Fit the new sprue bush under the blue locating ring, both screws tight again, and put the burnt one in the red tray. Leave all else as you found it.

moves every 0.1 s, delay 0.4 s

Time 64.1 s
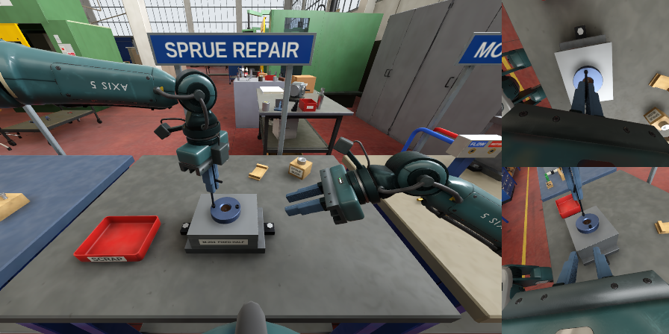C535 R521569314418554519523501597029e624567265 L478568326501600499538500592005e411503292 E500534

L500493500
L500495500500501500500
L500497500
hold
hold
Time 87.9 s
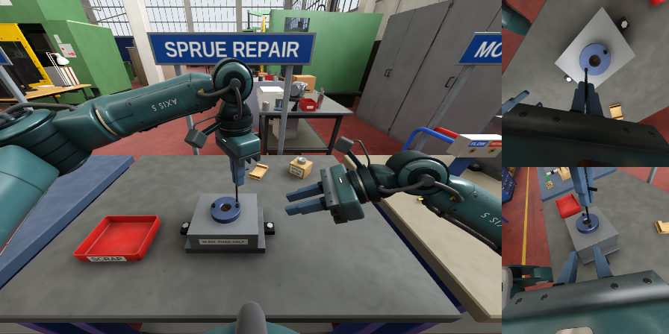C535 R521568314418554519523501597029e624567265 L493565327501600500447500585005e423528307 E500534

L500508501500497500500
L499505501500487500500
L499503501500473500500e496495498
L498503502500459500500
L497500501500449500500
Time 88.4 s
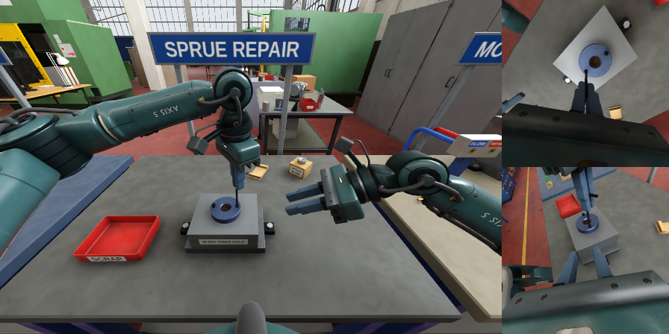C535 R521568314418554519523501597029e624567265 L493568327501600500444500583005e422530307 E500534

L496500501500446500500
L496500500500445500500
L496500500500444500500
L497500499500444500500
L497500498500444500500
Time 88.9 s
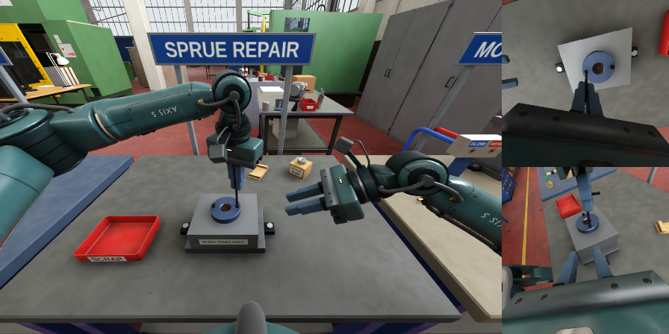C535 R521568314418554519523501597029e624567265 L492569328500600501403500525005e421528306 E500534

L497500498500444500500e498491497
L498500497500444500500
L498500497500444500500
L499500497500445500500
L500500497500445500500
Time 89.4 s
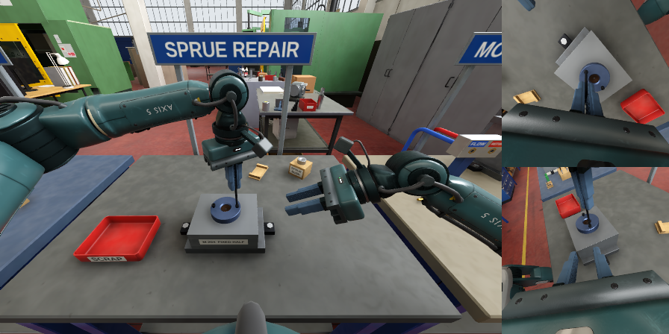C535 R521568314418554519523501597029e624567265 L490569327499600501427500432005e420525305 E500534

L501500497500444500500e500489497
L501500497500444500500
L502500497501444500500
L502500497501445500500
L503500498501445500500
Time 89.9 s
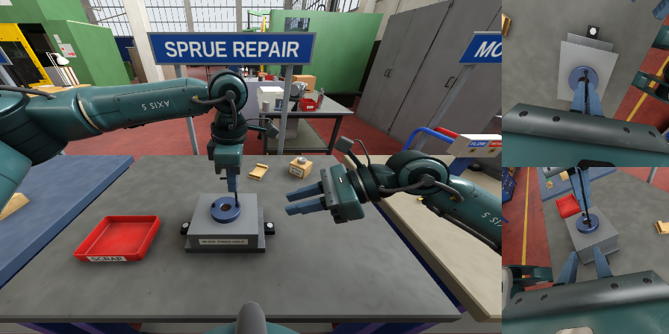C535 R521568314418554519523501597029e624567265 L490569326498600499518500402005e419520304 E500534

L503500499500445499500
L503500500500444499500e502488496
L503500500501444499500
L503500501501444500500
L503500502500444500500
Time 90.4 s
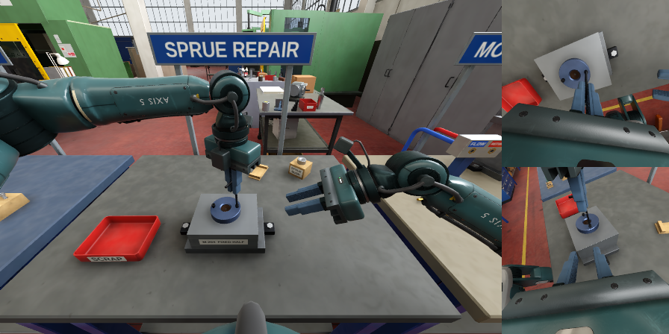C535 R521568314418554519523501597029e624567265 L491569324499600499593500462005e420516302 E500534

L503500502500444500500
L502500502501445500500
L502500503501445500500e505485494
L501500503500448500500
L501500502500466501500
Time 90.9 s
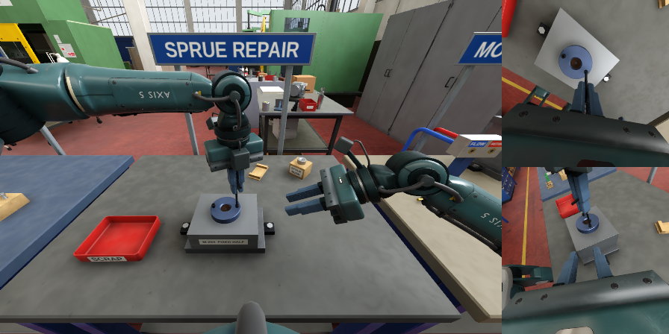C535 R521568314418554519523501597029e624567265 L492569325501600498587500550005e421511301 E500534

L500500501
L499500500500498500500
L499500500
hold
L500496500500504501500
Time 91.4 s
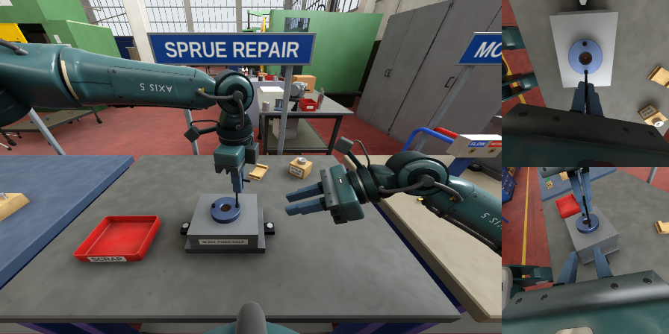C535 R521569314418554519523501597029e624567265 L493569326501600500525500597005e423505298 E500534

L500493500500510501500
L499493499500528500500
L499496497500546500500
L498498497500555500500
L498498497500557501500
